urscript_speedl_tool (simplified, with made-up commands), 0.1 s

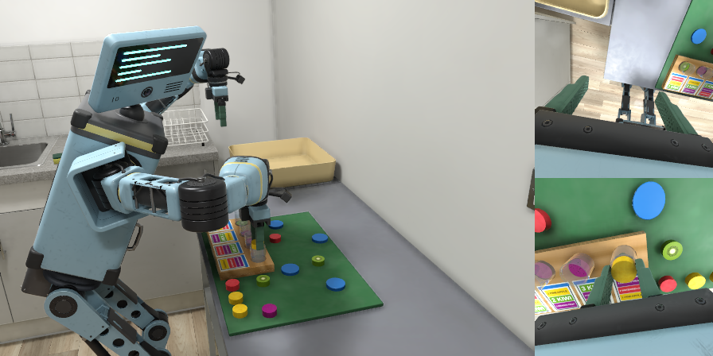R -52 630 1170, -1 100 0, 29 0 -96, 34. L -180 390 1637, 0 100 0, 25 0 -97, 100. Base. Camera 717, -1 35 94, 100 4 0

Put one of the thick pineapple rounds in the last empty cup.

right: speedl(in_tool([0.000, 0.000, 0.000, 0.00, 0.00, 0.00]), a=5)
right: rq_move(143)
left: speedl(in_tool([0.000, 0.000, 0.000, 0.00, 0.00, 0.00]), a=5)
left: rq_move(23)
set_base([0.000, 0.000, 0.00])
